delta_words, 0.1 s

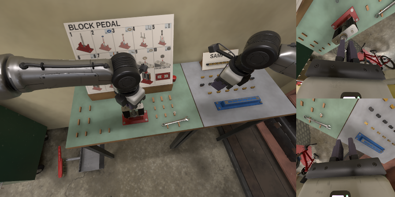R 267 402 296, -13 98 11, 64 0 77, 17. L -62 433 230, 0 100 0, 78 0 -62, 9. Base. Head -8 60. Camera 605, 0 87 50, 100 0 0

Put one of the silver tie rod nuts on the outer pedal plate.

R right 0 L right 13 up 2 away 16 ccw 25 close 3 B500500500
